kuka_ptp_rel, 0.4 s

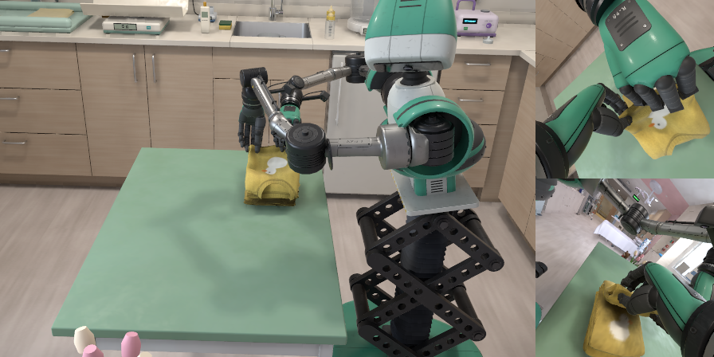R joints 62 78 -57 129 129 -44 -54, 377 -89 137, 1 45 -89, 11 89 45, 3, tips 17 43 122, 23 62 126, 4 60 126, -13 55 122, -27 56 109. L joints 93 4 -72 77 81 -94 -19, 480 -87 135, 1 43 -90, -1 90 43, 3, tips 17 -41 123, 19 -59 126, 4 -57 126, -13 -51 122, -28 -53 109. Torso joints 194. Base. Camera 442 1491 850, 0 -89 -46, -100 -2 3

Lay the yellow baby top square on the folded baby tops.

R: PTP_REL {A1 -4.28, A2 2.04, A3 -0.10, A4 -1.27, A5 4.32, A6 0.97, A7 -8.35}
R: GRIP(0.0)
L: PTP_REL {A1 -0.74, A2 -3.16, A3 -2.01, A4 -3.46, A5 -1.69, A6 0.76, A7 -0.29}
L: GRIP(0.0)
L: SET_thumb({thumb_x -0.1, thumb_y -1.2, thumb_z -0.4})
